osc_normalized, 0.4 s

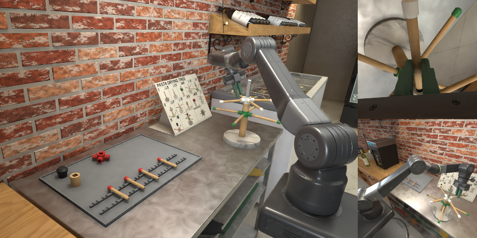R 535 -515 230, -37 -13 -92, -60 -72 34, 11. Base. Camera 18 759 577, 54 -76 -35, -81 -59 5

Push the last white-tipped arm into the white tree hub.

[-0.012, 0.014, -0.002, 0.000, 0.000, 0.000, 1.00, 0.000, 0.000, 0.000]
